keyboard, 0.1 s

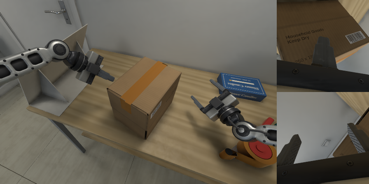R 275 424 381, -30 13 94, -66 69 -30, 90. L -114 380 410, 67 72 18, 41 -56 72, 0. Base. Head 0 49. Camera 561, 0 75 66, 100 0 0

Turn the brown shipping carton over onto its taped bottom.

R> a18 f1 s7 k1 q4 j6 L> d4 f6 w5 i2 e1 l1
